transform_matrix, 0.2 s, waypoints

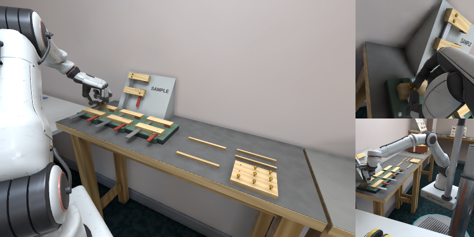R 417 575 41, 8 -3 -100, 94 -32 9, 0, tips 25 53 153, 26 82 157, 9 64 89, -15 61 79, -31 59 72. Base. Camera 95 -330 392, 65 63 -42, 72 -69 6
matrix: 0.317 0.945 0.084 0.417 0.948 -0.316 -0.030 0.575 -0.002 0.090 -0.996 0.041; gripper: 0.000; thumb: 0.025 0.053 0.153; index: 0.026 0.082 0.157; middle: 0.009 0.064 0.089; ring: -0.015 0.061 0.079; little: -0.031 0.059 0.072
base: 0.000 0.000 0.000

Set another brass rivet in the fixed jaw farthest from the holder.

matrix: 0.317 0.945 0.084 0.417 0.948 -0.316 -0.030 0.575 -0.002 0.090 -0.996 0.040; gripper: 0.004; thumb: 0.025 0.050 0.153; index: 0.025 0.085 0.157; middle: 0.009 0.064 0.090; little: -0.030 0.059 0.072
